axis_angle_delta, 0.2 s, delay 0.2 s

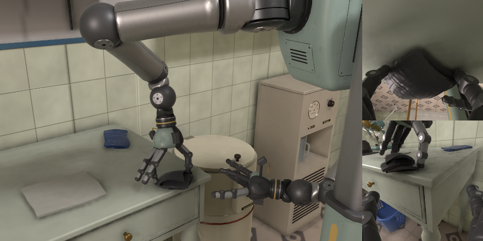R 219 235 840, 58 81 1, 81 -58 0, 126, tips 0 -76 144, 23 102 130, 0 74 147, -23 103 129. L 265 374 870, -25 -3 -97, 19 -98 -2, 96, tips 0 58 144, 23 -103 129, 0 -56 147, -23 -102 129. Camera -634 701 1393, 87 -34 -34, -37 -93 0

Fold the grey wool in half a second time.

right position: 0.0 0.0 0.0; thumb: 0.0 0.0 0.0; index: 0.0 0.2 -0.3; middle: 0.0 0.0 0.0; ring: 0.0 0.0 0.0
left position: -0.5 -0.2 0.0; rotation: -0.79 0.44 0.43 0.1; gripper: 9.6; thumb: 0.0 0.0 0.1; index: 0.0 0.0 0.0; middle: 0.0 0.0 0.0; ring: 0.0 -0.1 0.0
